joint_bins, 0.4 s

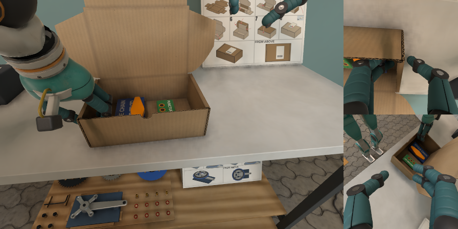R joints 70 54 -40 71 112 -99 -16, 503 -196 1010, -25 58 -78, 69 67 27, 47, tips 0 -33 146, 12 32 147, -12 31 147. L joints 65 46 -68 111 47 -83 -12, 472 120 829, 37 1 -93, -1 100 1, 24, tips 0 21 145, 12 -20 146, -12 -20 146. Torso joints 480. Base. Head -8 39. Camera 193 -12 1046, 77 -11 -63, -14 -99 0

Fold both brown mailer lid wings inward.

131 112 136 84 149 128 147 97 128 128 128 128 128 128 128 128 128 128 128 128 128 128 128 128 57 128 128 128 128 128 128 128 128 128 128 128 128 128 128 128
